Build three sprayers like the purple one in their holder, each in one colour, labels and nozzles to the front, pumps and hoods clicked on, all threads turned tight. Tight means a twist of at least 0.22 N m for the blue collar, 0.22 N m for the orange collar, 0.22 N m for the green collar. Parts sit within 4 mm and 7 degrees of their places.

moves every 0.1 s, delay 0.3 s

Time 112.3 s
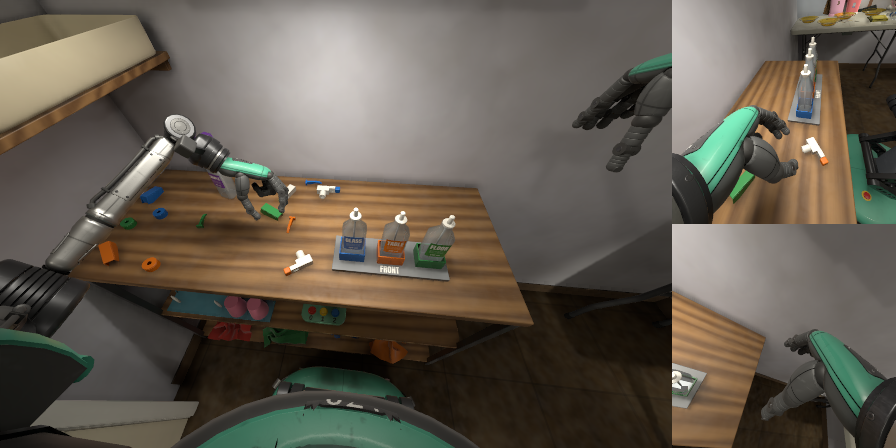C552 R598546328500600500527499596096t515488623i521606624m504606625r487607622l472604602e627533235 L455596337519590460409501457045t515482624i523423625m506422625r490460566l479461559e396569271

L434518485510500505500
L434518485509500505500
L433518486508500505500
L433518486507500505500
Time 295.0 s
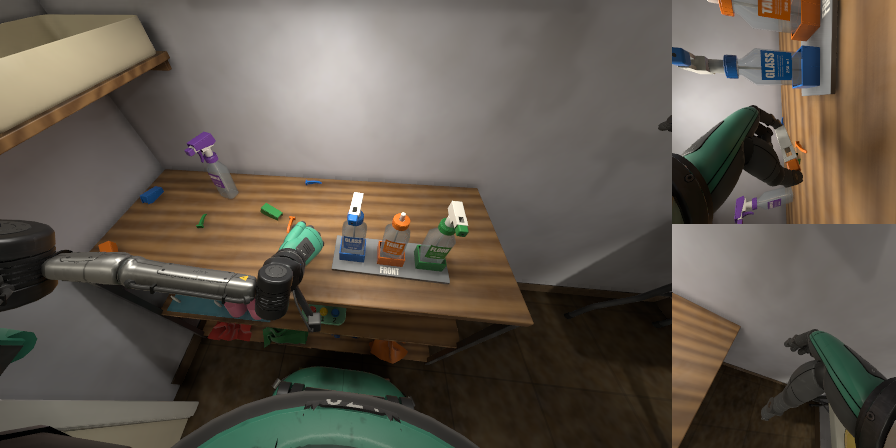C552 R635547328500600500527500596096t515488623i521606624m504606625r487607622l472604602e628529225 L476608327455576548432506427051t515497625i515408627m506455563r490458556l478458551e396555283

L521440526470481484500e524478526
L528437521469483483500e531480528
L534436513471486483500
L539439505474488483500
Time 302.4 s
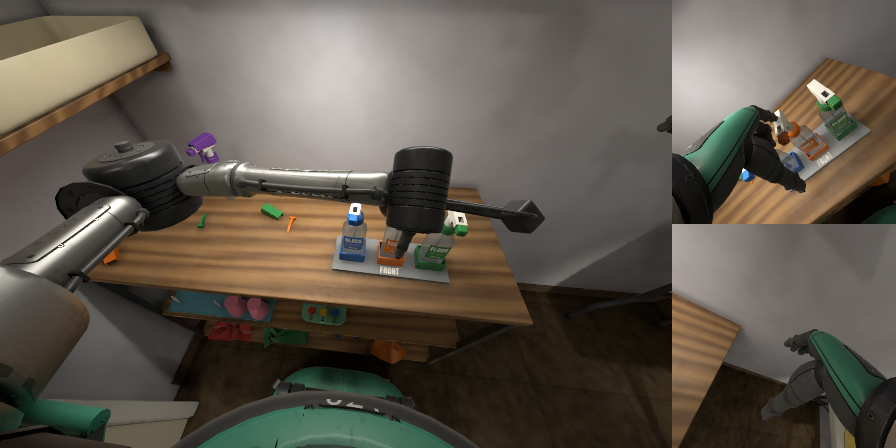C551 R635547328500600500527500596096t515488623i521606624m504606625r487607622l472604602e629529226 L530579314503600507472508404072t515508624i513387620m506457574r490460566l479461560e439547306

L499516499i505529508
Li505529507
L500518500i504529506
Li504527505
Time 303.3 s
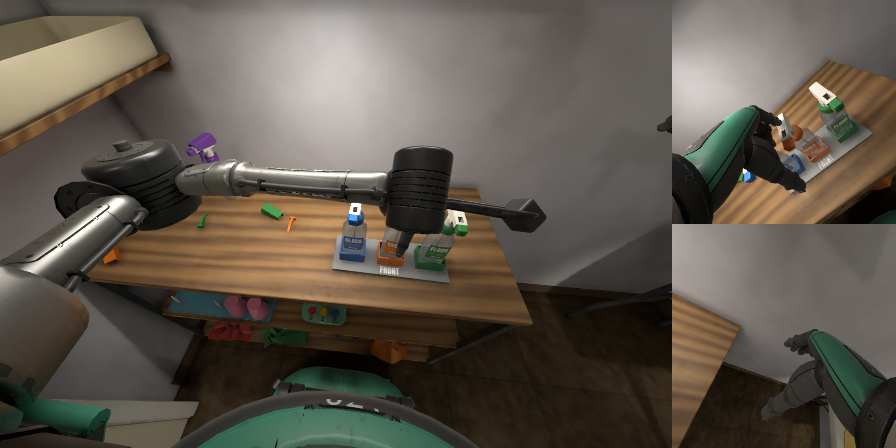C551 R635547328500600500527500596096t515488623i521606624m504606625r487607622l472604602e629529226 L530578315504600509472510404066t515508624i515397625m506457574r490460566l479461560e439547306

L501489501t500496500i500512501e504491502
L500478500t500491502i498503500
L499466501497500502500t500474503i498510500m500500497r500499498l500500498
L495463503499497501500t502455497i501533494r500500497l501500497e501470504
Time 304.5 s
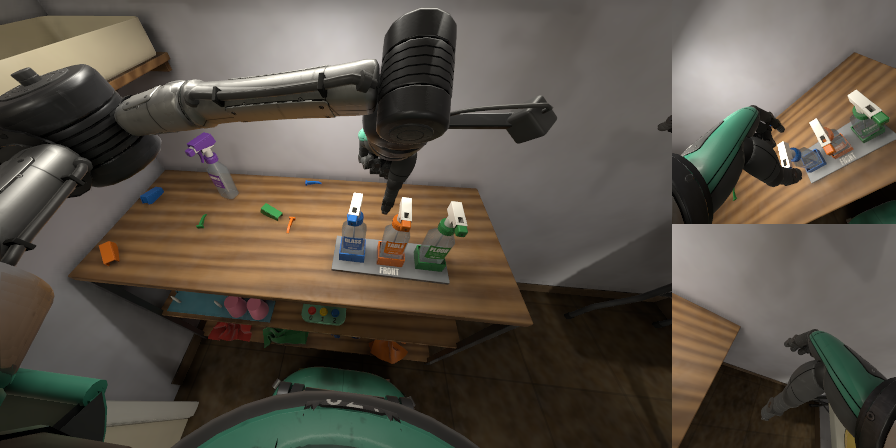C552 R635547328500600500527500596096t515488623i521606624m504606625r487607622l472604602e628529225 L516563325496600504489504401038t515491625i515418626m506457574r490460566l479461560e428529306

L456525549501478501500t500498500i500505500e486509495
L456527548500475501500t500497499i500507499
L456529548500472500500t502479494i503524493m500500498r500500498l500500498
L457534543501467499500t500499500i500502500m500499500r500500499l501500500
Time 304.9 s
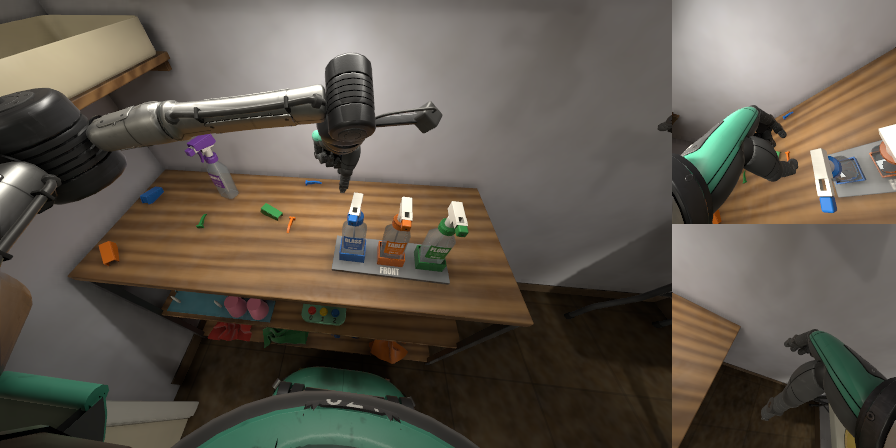C552 R635547328500600500527500596096t515488623i521606624m504606625r487607622l472604602e628529225 L497573344493600503516504401021t515478625i515426626m506457574r490460566l479461560e419533303

L458537538501464499500i499495501m500500501r500500501l500500501
L464539526501464499500m500500501r500500501l500500501e514516502
L471539516502467498500e514516502
L480536505502472498500
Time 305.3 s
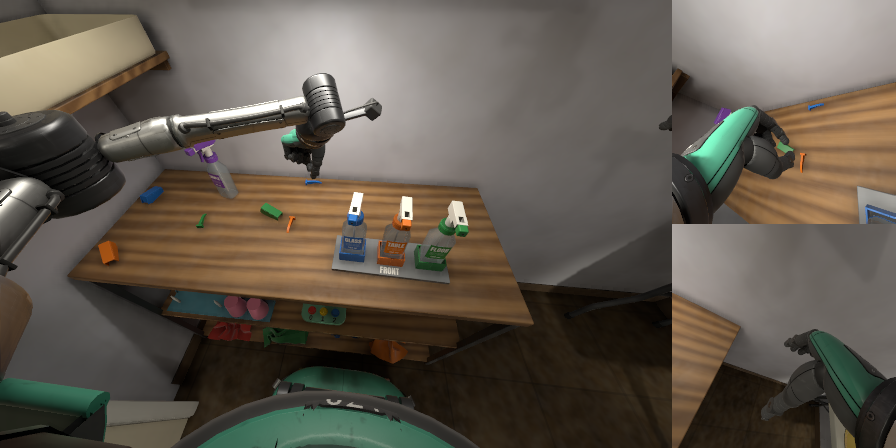C552 R635546328500600500527500596096t515488623i521606624m504606625r487607622l472604602e628529225 L479586362493600499555503417006t516469623i516439624m506456573r490460565l479461559e420539302

L484536498502475498500
L487545492502473498500
L488554487502471498500
L492549488501476498500
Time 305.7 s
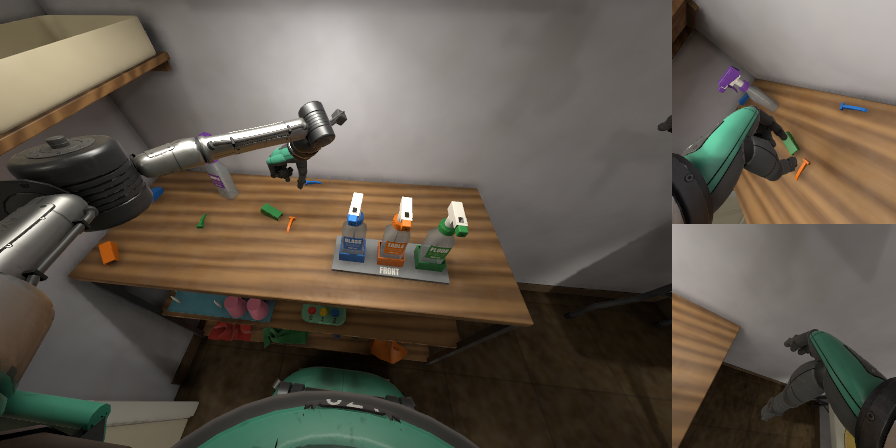C552 R635547328500600500527500596096t515488623i521606624m504606625r487607622l472604602e628529225 L468601368497600498585502448018t515477625i515430625m506456574r490460566l478461560e425547303

L496534492501484499500e511514497
L499517496
L500506498
L500500500500500500500
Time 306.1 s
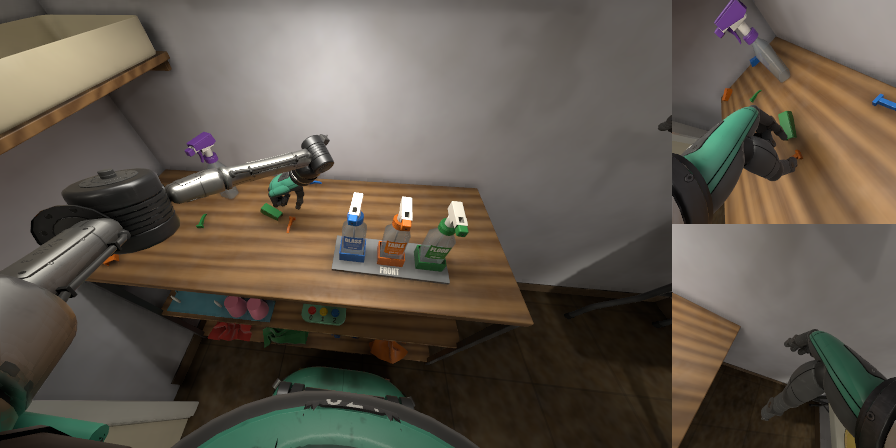C552 R635547328500600500527500596096t515488623i521606624m504606625r487607622l472604602e628529225 L464621364500600499598500482018t515477625i515430625m506456574r490460566l478461560e430556301

hold
hold
L500506500
L500512500
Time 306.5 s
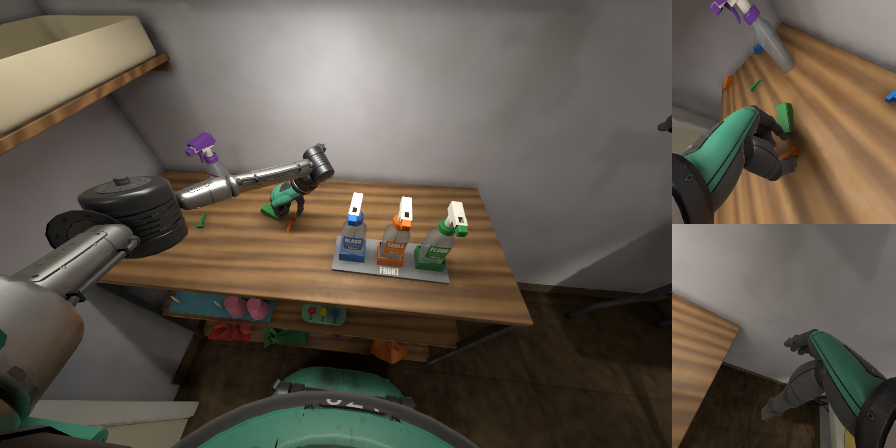C552 R635547328500600500527500596096t515488623i521606624m504606625r487607622l472604602e628529225 L464624364500600500599500485018t515477625i515430625m506456574r490460566l478461560e431557301

L500515499
L500513500
L500508500
hold
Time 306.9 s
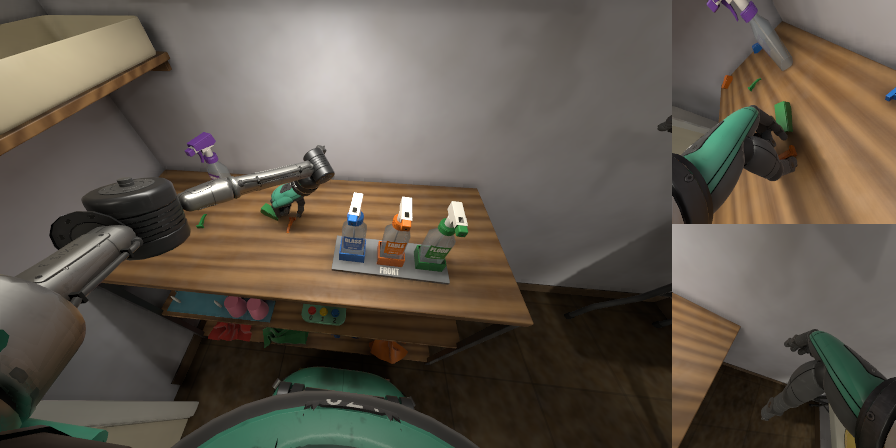C552 R635547328500600500527500596096t515488623i521606624m504606625r487607622l472604602e628529225 L464627364500600500599500485018t515477625i515430625m506456574r490460566l478461560e432558300

hold
Lt500494500i500504500
hold
Lt500494500i500505500
Lt500495500i500505500
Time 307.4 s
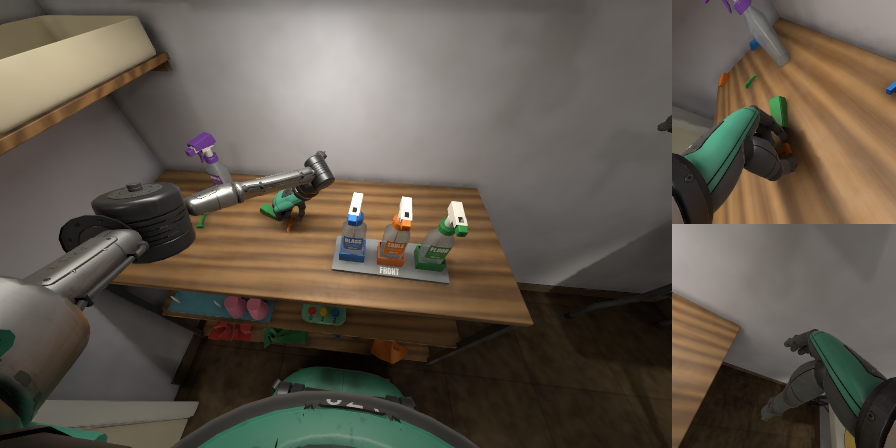C552 R635547328500600500527500596096t515488623i521606624m504606625r487607622l472604602e628529225 L464630364500600500599500485018t515477625i515430625m506456574r490460566l478461560e433559300

Lt500495500i500505500
Lt500495500i500505500
Lt500494500i500505500
Lt500496499i500503499
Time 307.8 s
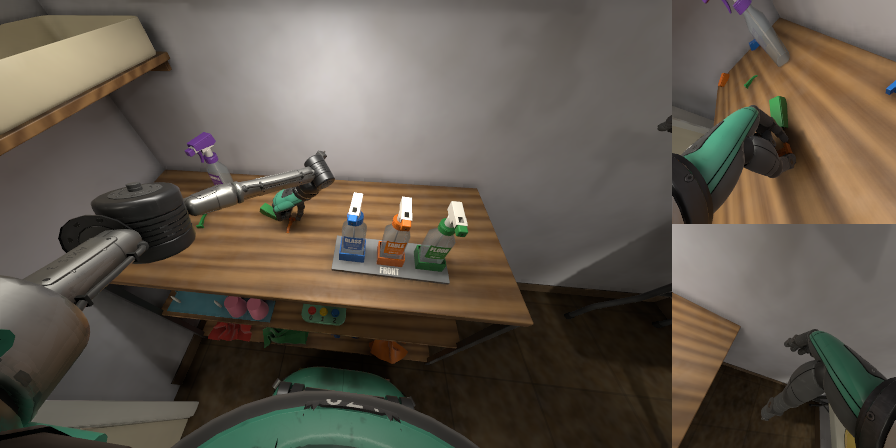C552 R635547328500600500527500596096t515488623i521606624m504606625r487607622l472604602e628529225 L464630364500600500599500485009t515471625i515436625m506457574r490460566l478461560e433559300

Lt501492497i501507497m500500499r500500498l500500499
Lt501487496i502512496m500500497r500500497l501500497
Lt501486495i502512496
Lm500500497r500500497l501499497
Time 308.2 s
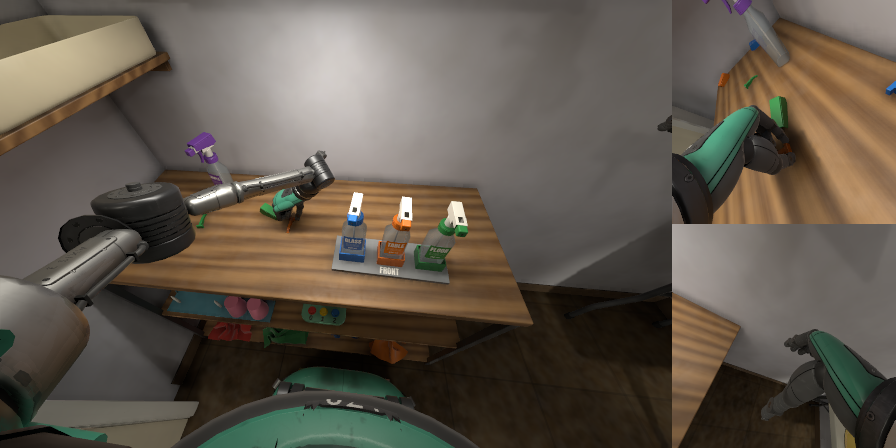C552 R635547328500600500527500596096t515488623i521606624m504606625r487607622l472604602e628529225 L464630364500600500599500485006t515469625i515438626m506456574r490460566l478461560e433559300

Li502512496m500500497r500500497l501499497
Lm500500497
Lm500500497r500500497l500500498
L500493500500501500500
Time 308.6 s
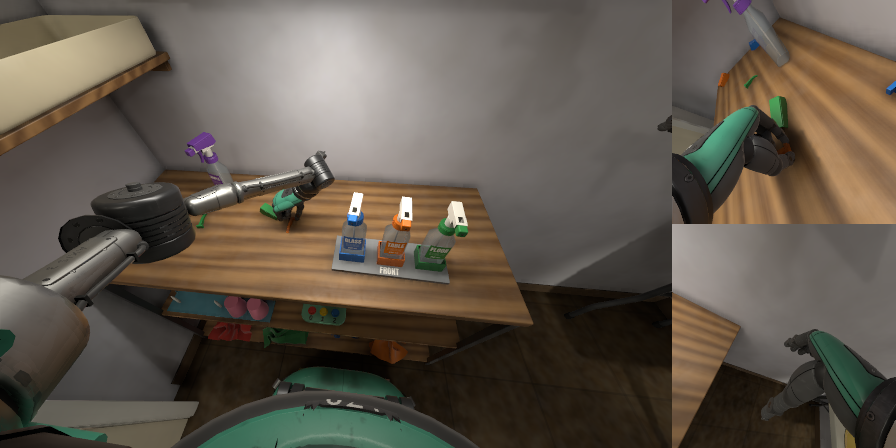C552 R635547328500600500527500596096t515488623i521606624m504606625r487607622l472604602e628529225 L464630364500600500599500485005t515468624i515439625m506456571r490460563l479461557e433559300

L500481500500502500500t502487496m500500497r500499497l500500498
L500474500500506499500
L500477499499512498500
L500483499498520496500m500500497r499499498l500499499
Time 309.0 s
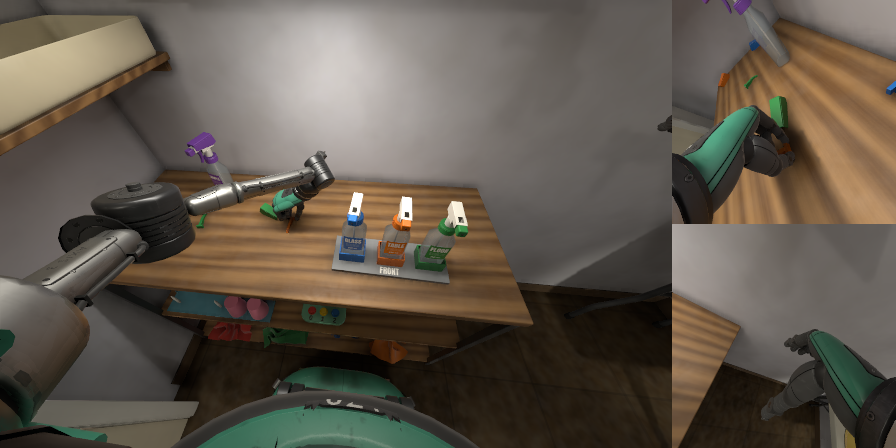C552 R635547328500600500527500596096t515488623i521606624m504606625r487607622l472604602e628529225 L464628364500600500599500484005t515468624i516439625m506456568r490460559l479460554e431558300

L500487499497529493500e466487494
L501489498495536492500e462486491
L502491496494540491500m500499499r500498499l500499499e463488488
L505494494492542491500e468490487
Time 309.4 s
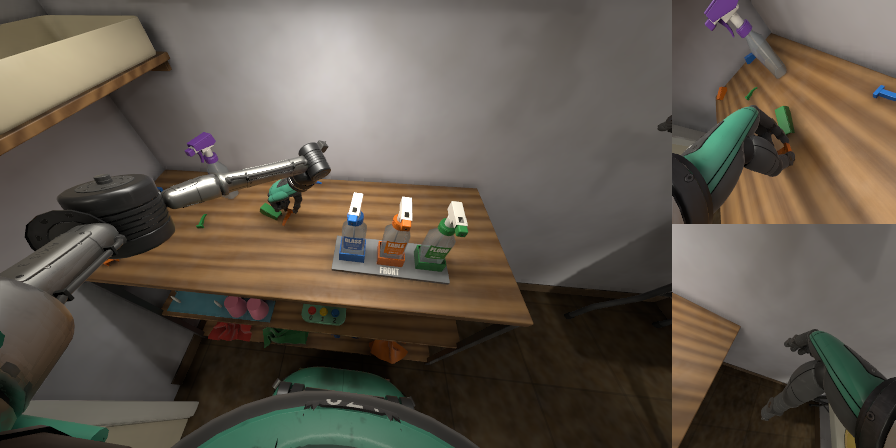C552 R635547328500600500527500596096t515488623i521606624m504606625r487607622l472604602e628529225 L464619364504600498593496464005t515468624i516439625m507456565r490459557l479460552e421554299

L506495492492543492500e474491488
L508497490492544494500e480493490
L510497488492544496500
L511497485494544497500
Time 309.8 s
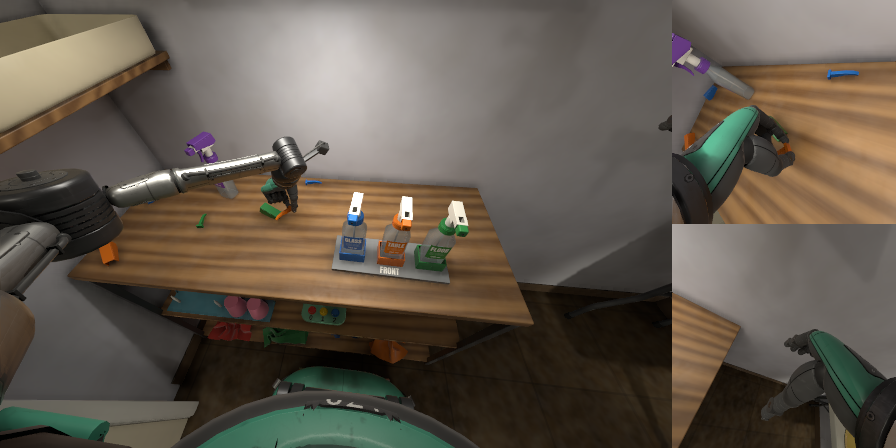C552 R635547328500600500526500596096t515488623i521606624m504606625r487607622l472604602e629529225 L466616361511598484558481421005t515468624i516439625m507455563r490457556l478458551e408549294

L512497483496545499500
L513499480499545499500
L513499478502544499500e490497494
L512501477507543497500e485497489
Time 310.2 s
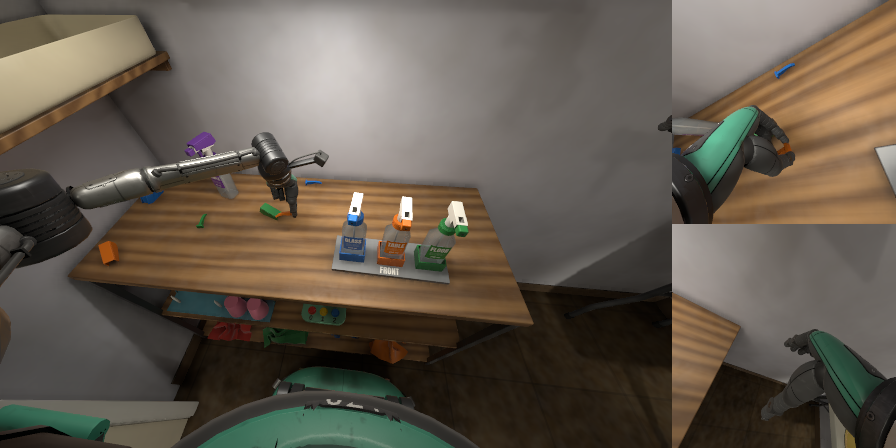C552 R635547328500600500527500596096t515488623i521606624m504606625r487607622l472604602e628529225 L469615355501596471500471404006t515468624i516439625m507455563r490457556l478458551e403548291

L510504478511542493500e481499484
L507508480512537490500
L503511486510529490500
L500515492507522490500
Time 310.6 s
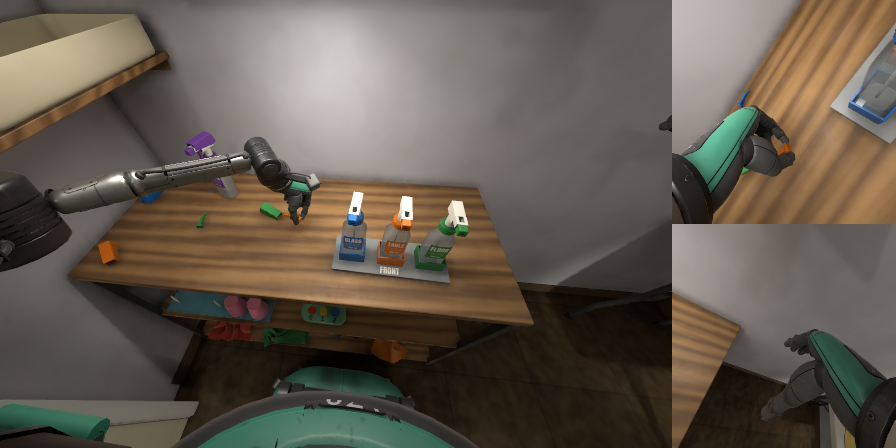C552 R635547328500600500527500596096t515488623i521606624m504606625r487607622l472604602e628529225 L474615348487597478450474417006t515468624i516439625m507455563r490457556l478458551e400547289

L499520496505517491500
L499518498504512494500
L500509499502506497500
hold
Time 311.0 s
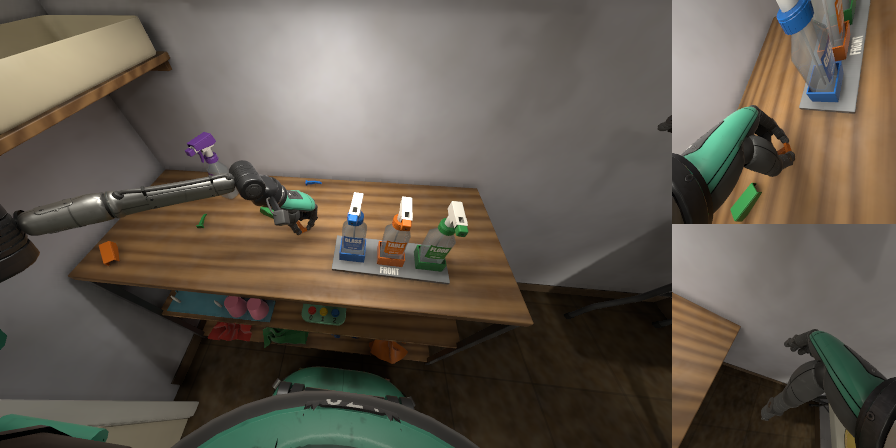C552 R635547328500600500527500596096t515488623i521606624m504606625r487607622l472604602e629529225 L476620343496600498415495448006t515468624i516439625m507455563r490457556l478458551e393550282

hold
hold
L500508500
L500515500
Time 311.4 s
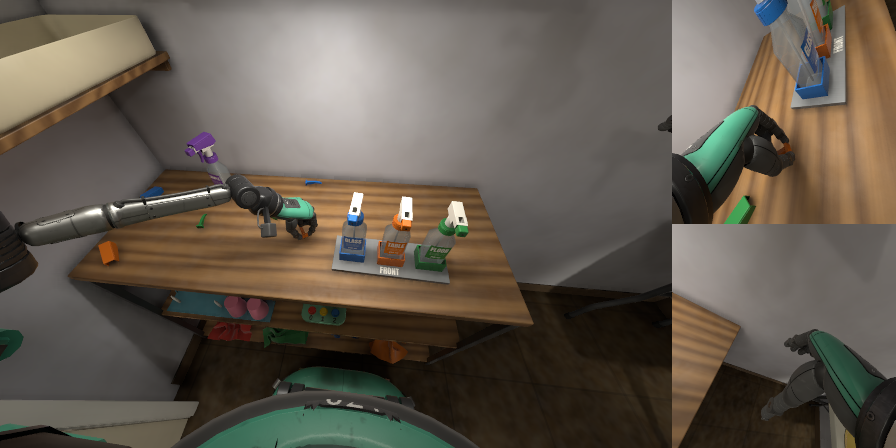C552 R635547328500600500527500596096t515488623i521606624m504606625r487607622l472604602e628529225 L476624343500600501411500455006t515468624i516439625m507455563r490457556l478458551e393551281

L500516499
L500511499
L500505500
L499502500
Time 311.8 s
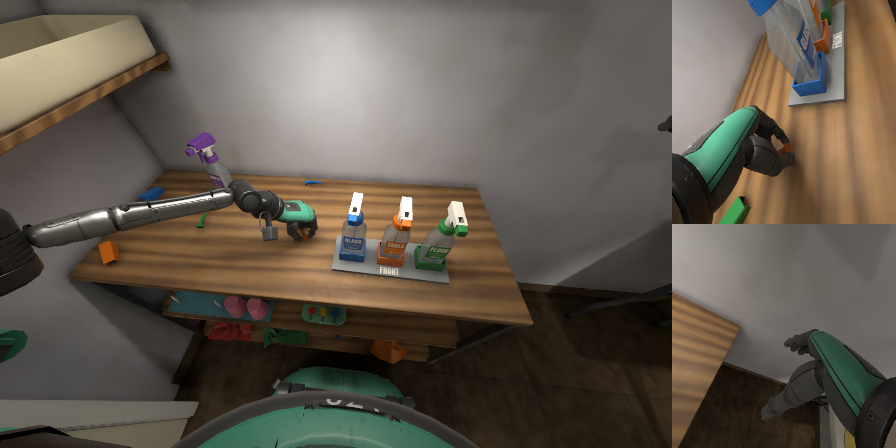C552 R635547328500600500527500596096t515488623i521606624m504606625r487607622l472604602e628529225 L476628342500600500411500454006t515468624i516439625m507455563r490457556l478458551e394553281

hold
hold
hold
Lt501490497i501509497
Lt500497499i500503499
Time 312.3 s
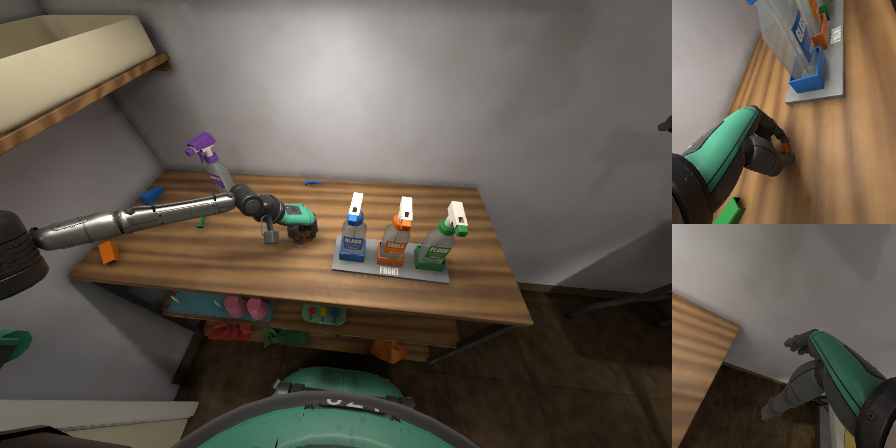C552 R635547328500600500527500596096t515488623i521606624m504606625r487607622l472604602e628529225 L476630343500600500411500454006t515468624i516439625m507455563r490457556l478458551e394553281

Lt500501500i500499500
Lt500501500i500499500
Lt500502500i500498500
Lt500502500i500497500
Lt500506500i500494500m500500502r500501501l500501501
Lt500507500i499492500m500499504r500501502
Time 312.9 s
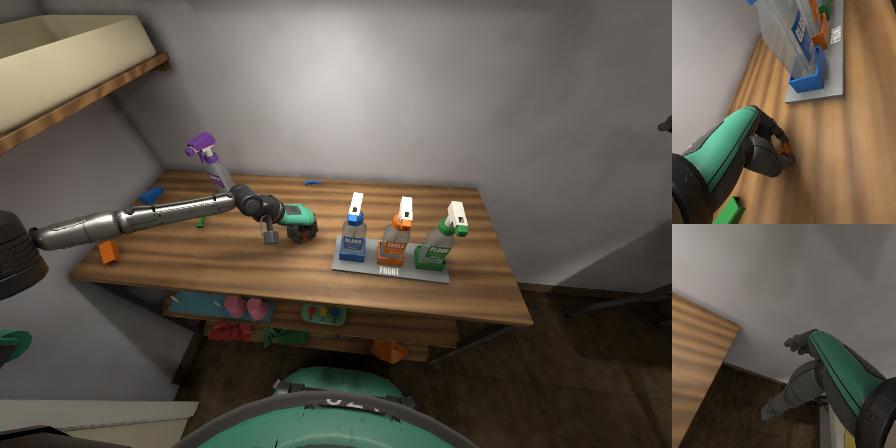C552 R635547328500600500527500596096t515488623i521606624m504606625r487607622l472604602e628529225 L476630343500600500411500454008t515470624i515437625m507455563r490457556l478458551e394553281

Lt500505500i499492500m500500506r500502506l501502505
Li499493500m500500506r500501504l501501504
Li500496500m500501505r500503504l501502504
Lm500501505r500502504l501501503
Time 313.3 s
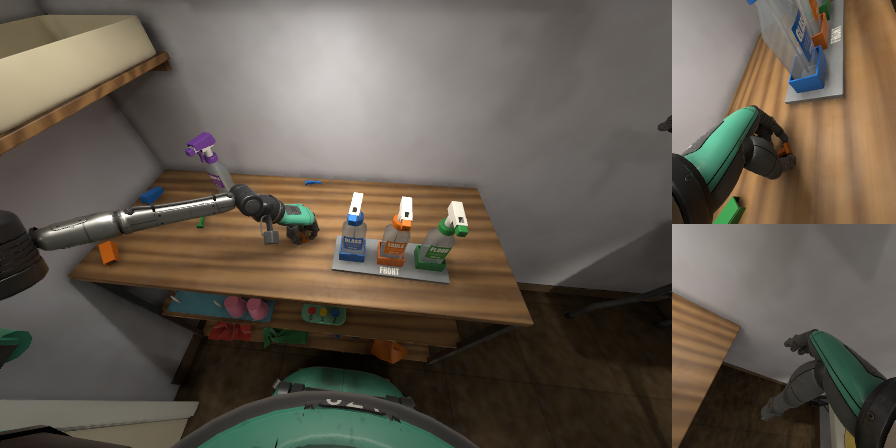C552 R635547328500600500527500596096t515488623i521606624m504606625r487607622l472604602e628529225 L476630343500600500411500454016t515474624i515432625m507455565r490458557l478459552e394553281

Lt501499500r500501505l500500504
Lt502486497i502513498m500501501r500499502l500499502
Lt503470490i504529491m500500497r500499499l500499499
L500497500t505458480i507541481r500500497
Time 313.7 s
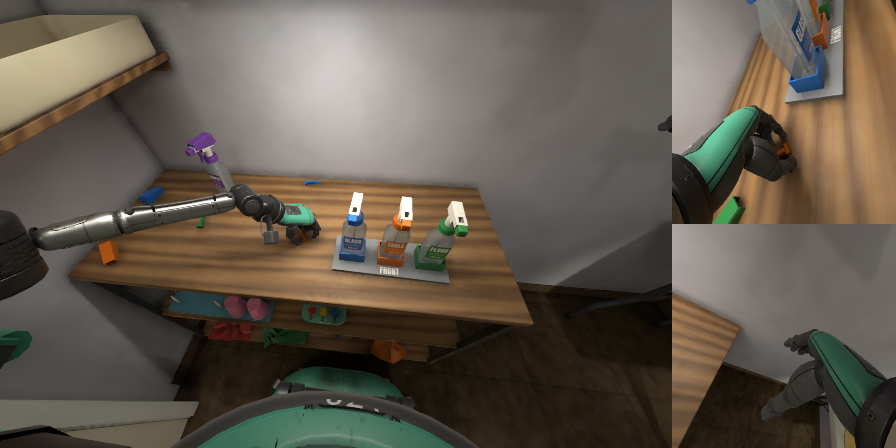C552 R635547328500600500527500596096t515488623i521606624m504606625r487607622l472604602e628529225 L476630343500600500411500454020t515477624i515426625m507456572r490461563l479461557e394553281

L501486500501500501500t503470486i504529487m500500497r500500497l501499497
L501474499503500502500t502477491i503523491m500500497r500500497
L502472498508499505500t501486496i502515496m500500497r500500497l501499498
L503478497513498508500t501493498i501507498m500500497r500500497l500500498
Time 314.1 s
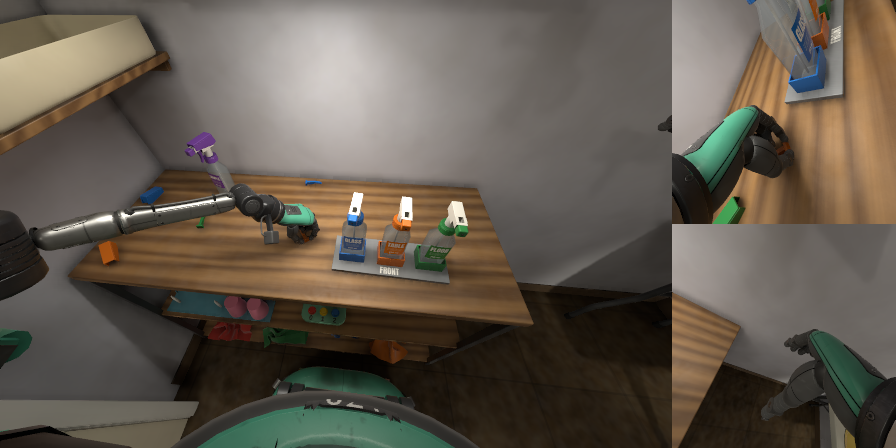C552 R635547328500600500527500596096t515488623i521606624m504606625r487607622l472604602e628529225 L476629342500600500411500454003t516464622i516437623m507456570r490460563l479460557e394552281

L504485496520498511500t501501501i501499501m500500497l500500498
L504489496525497514500t500507501i499494501m500500497r500499497l500500498
L503494495529497516500t500506501i499494501m500500499r500498499l500500499
L501500495532498517500i499497501m500500503r500499502l500501502e506518498
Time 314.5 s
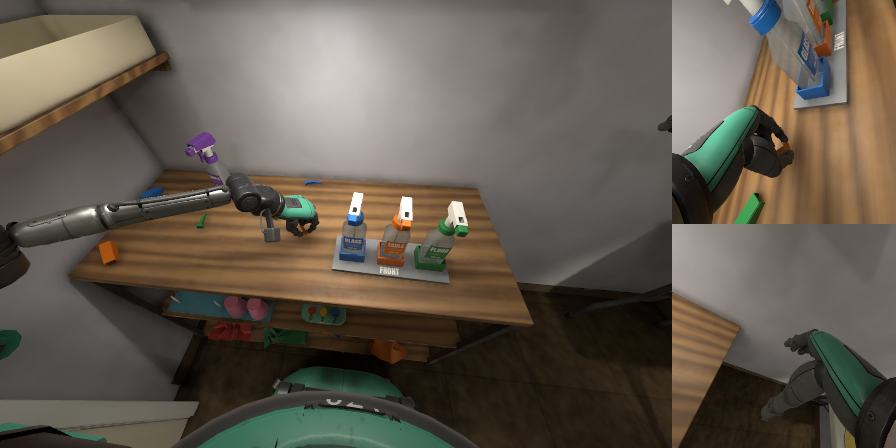C552 R635547328500600500527500596096t515488623i521606624m504606625r487607622l472604602e628529225 L476619342491599514412499452004t515465623i516436624m507456567r490460560l479459554e391550280

L500507495532500516500t500507501i500498501m499499507r500501507l500500504e508522498
L500511496527501513500m499500506r500500505l500500504e509522498
L500515498522502511500i500499500m500499504r499500504l500500503
L500519500518503511500m500500502r500500502
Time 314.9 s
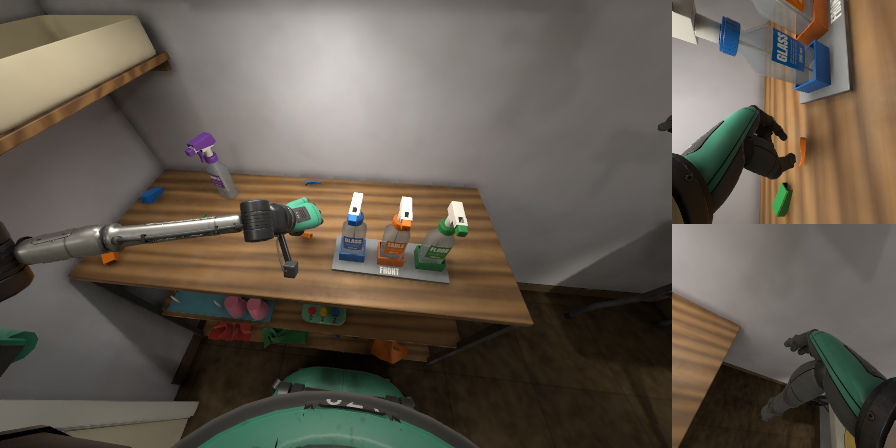C552 R635547328500600500527500596096t515488623i521606624m504606625r487607622l472604602e628529225 L476617342472584546414499449013t515471624i515431625m507456566r490459559l479460553e392554279

L501520500514504509500m500500502r500500502l500500501
L501512500508503505500r500500502l500500501
Lm500500502r500500501
hold
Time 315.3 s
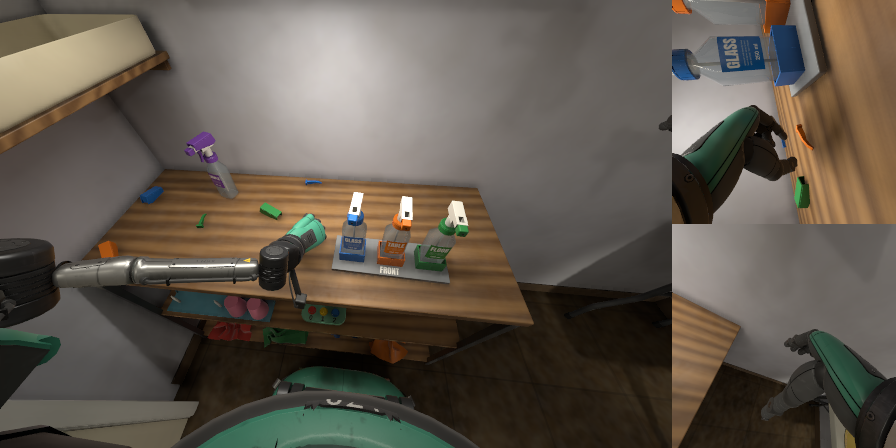C552 R635547328500600500527500596096t515488623i521606624m504606625r487607622l472604602e628529225 L476622342460557572413501451019t515477625i515429626m506456572r490460565l478460558e397564278

Lm500500501l501501501
L498495500499499500500
L495482502498496499500
L490472503496494499500
L484469504495492498500
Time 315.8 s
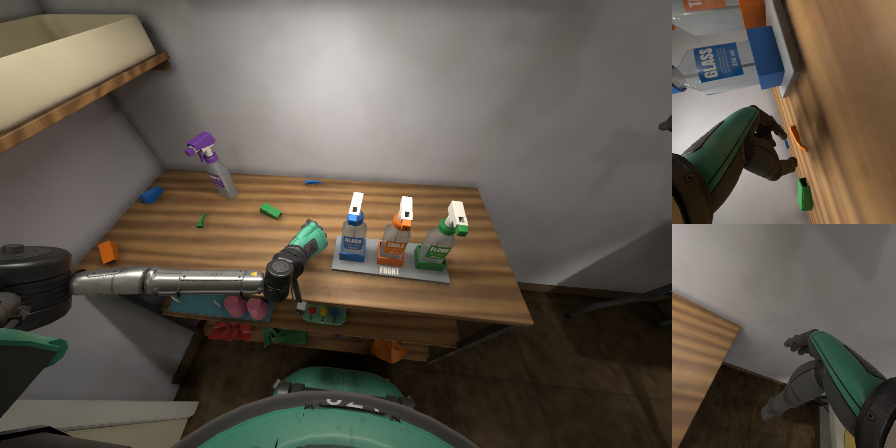C552 R635547328500600500527500596096t515488623i521606624m504606625r487607622l472604602e628529225 L476624342460552575412501453019t515477625i515429626m506456574r490460566l479461559e397565277

L475468506494490497500
L461462511492486496500e479471492
L450456514491482494500e477465489
L444455516492478493500
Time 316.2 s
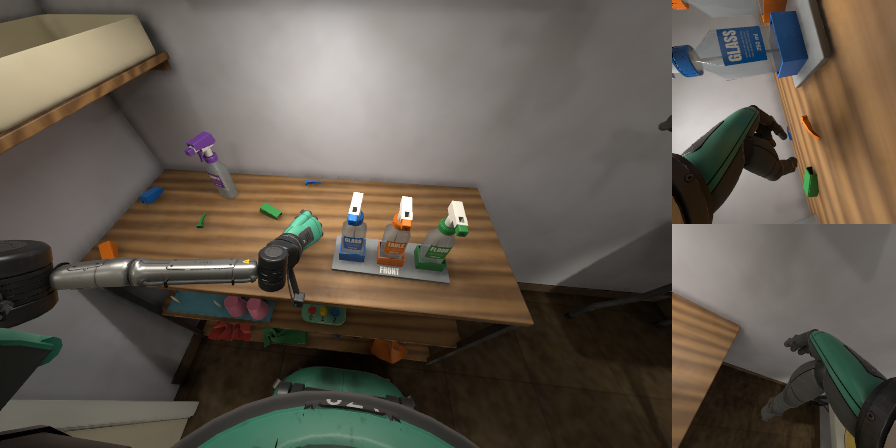C552 R635547328500600500527500596096t515488623i521606624m504606625r487607622l472604602e628529225 L471614343455557568416500445019t515477625i515429626m506456574r490460566l479461560e392559276

L443456517494476494500
L442456518496475495500
L443455518498473496500
L444454517500471498500
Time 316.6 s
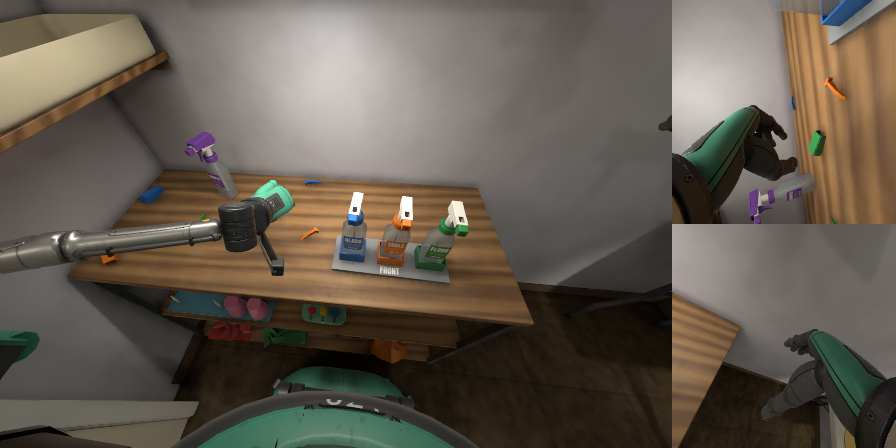C552 R635547328500600500527500596096t515488623i521606624m504606625r487607622l472604602e628529225 L450597348445568548433499425019t515477625i515429626m506456574r490460566l479461560e384546271

L447452517502470501500
L449450516503470503500e505489511
L455452515504472505500e508491515
L463459512503476505500e509492516
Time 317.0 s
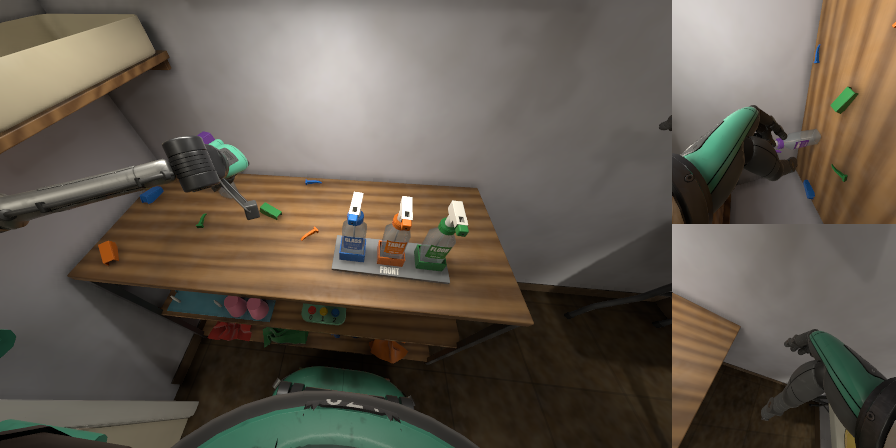C552 R635546328500600500527500596096t515488623i521606624m504606625r487607622l472604602e628529225 L427579353435573524466501406019t515477625i515429626m506456574r490460566l479461560e381539269

L473468509502480505500
L479475506501484505500
L485481505501489504500
L491490503500494502500
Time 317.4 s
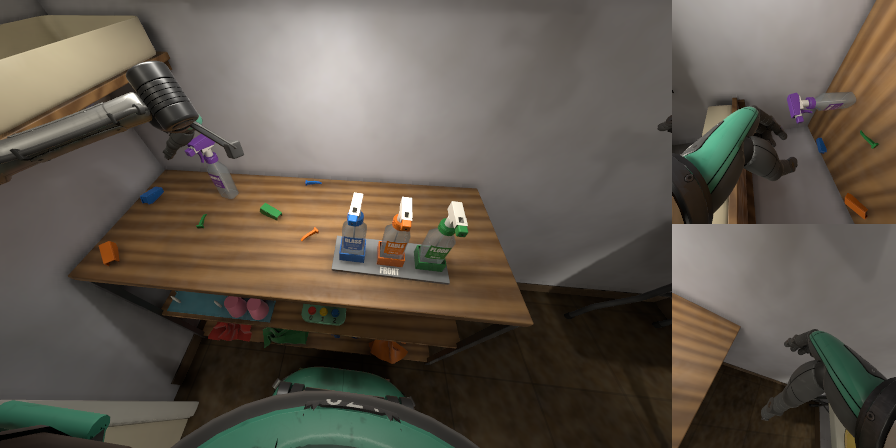C552 R635547328500600500527500596096t515488623i521606624m504606625r487607622l472604602e628529225 L409561357428569501503504400019t515477625i515429626m506456574r490460566l479461560e384536275

hold
hold
hold
hold
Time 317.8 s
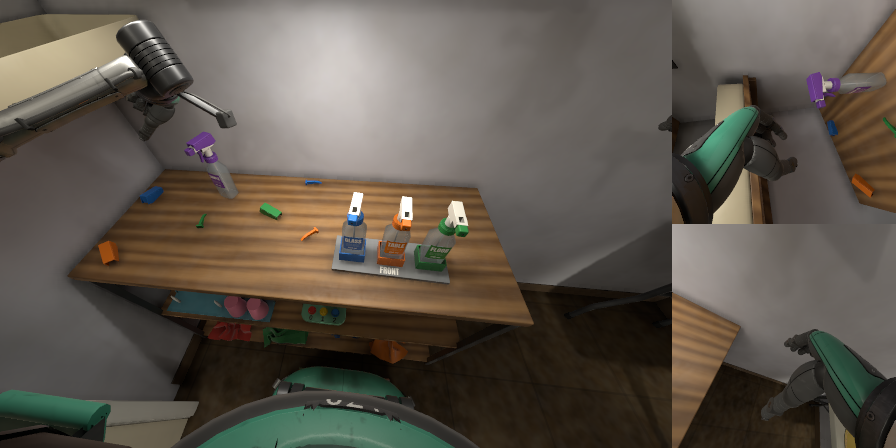C552 R635547328500600500527500596096t515488623i521606624m504606625r487607622l472604602e628529225 L403554358426566491516504401019t515477625i515429626m506456574r490460566l479461560e386535277

hold
hold
L500500500
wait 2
B500499500
B499495500
B499488500
B500480500
B500473500
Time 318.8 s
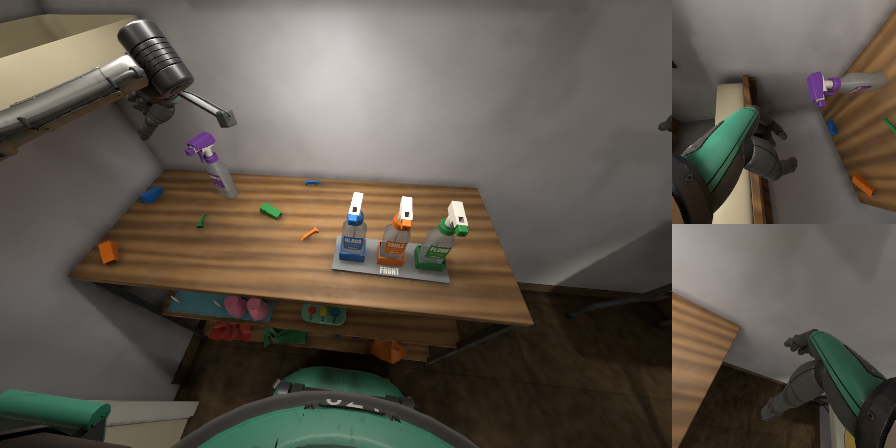C552 R635547328500600500527500596096t515488623i521606624m504606625r487607622l472604602e629529225 L404554359426566491516504401019t515477625i515429626m506456574r490460566l479461560e387535277

B499467500
B499461500
B499456500
B499451500
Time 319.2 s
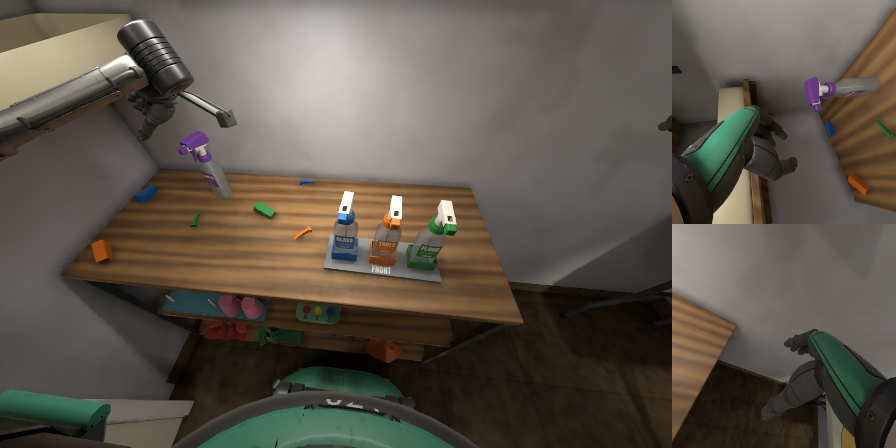C552 R635547328500600500527500596096t515488623i521606624m504606625r487607622l472604602e631529225 L404555359426566491516504401019t515477625i515429626m506456574r490460566l479461560e388535277

B499446500
B499442500
B499439501
B499438501
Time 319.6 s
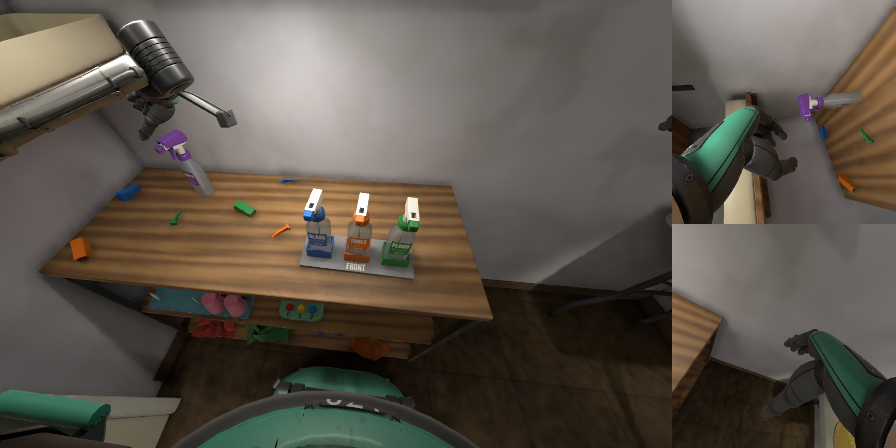C552 R635546328500600500527500596096t515488623i521606624m504606625r487607622l472604602e632529225 L404555359426566491516504401019t515477625i515429626m506456574r490460566l479461560e390535277

B499437500
B499437500
B499437500
B499438500
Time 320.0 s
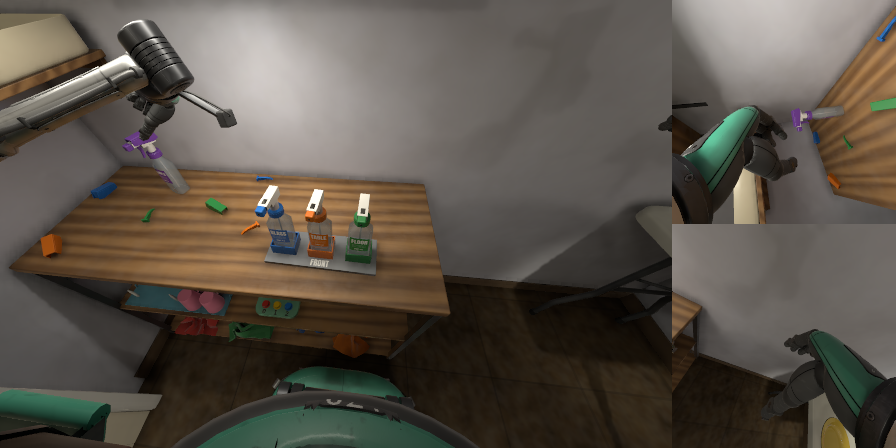C552 R635547328500600500527500596096t515488623i521606624m504606625r487607622l472604602e632529224 L403554359426566491516504401019t515477625i515429626m506456574r490460566l479461560e389535277

B499440500
B499444500
B499448500
B499452500
